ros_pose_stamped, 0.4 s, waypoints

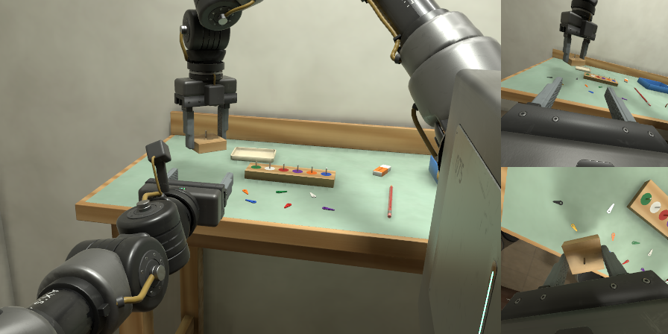R 517 -525 939, 0 -1 -100, -69 -73 0, 59. L 458 -340 931, 10 -99 0, -99 -10 0, 80. Camera 204 319 1193, 24 -92 -32, -96 -26 3
right_pose: {position: {x: 0.5168, y: -0.5251, z: 0.9393}, orientation: {x: 0.929, y: -0.369, z: 0.003, w: 0.002}}
right_gripper: {position: 0.0588}
left_pose: {position: {x: 0.4578, y: -0.3400, z: 0.9306}, orientation: {x: 0.525, y: -0.473, z: 0.525, w: 0.475}}
left_gripper: {position: 0.0800}

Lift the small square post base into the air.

right_pose: {position: {x: 0.4724, y: -0.4217, z: 0.9391}, orientation: {x: 1.000, y: -0.012, z: -0.001, w: 0.000}}
right_gripper: {position: 0.0470}
left_pose: {position: {x: 0.4582, y: -0.3416, z: 0.9308}, orientation: {x: 0.525, y: -0.473, z: 0.525, w: 0.474}}
